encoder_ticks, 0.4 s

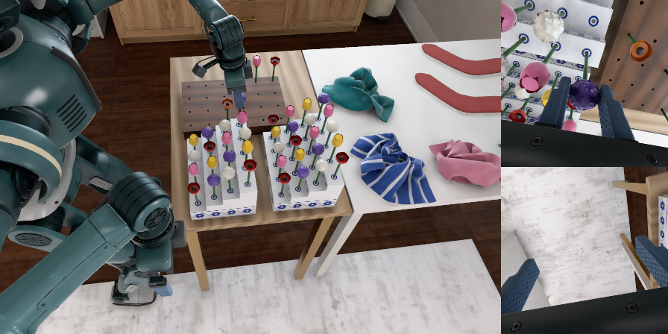R joints -7 98 26 125 -72 100 -141, 314 -363 318, 0 0 -100, 0 100 0, 110. L joints 99 30 -97 97 -90 83 -112, 490 95 238, 14 -1 -99, -1 100 -1, 32. Torso joints 402. Base. Camera 418 -599 945, 9 55 -83, 99 -11 3
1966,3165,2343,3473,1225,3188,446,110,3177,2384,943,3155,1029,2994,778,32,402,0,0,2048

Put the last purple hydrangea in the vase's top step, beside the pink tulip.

1966,3166,2343,3473,1225,3187,446,110,3164,2383,937,3152,1017,2983,777,23,402,0,0,2048
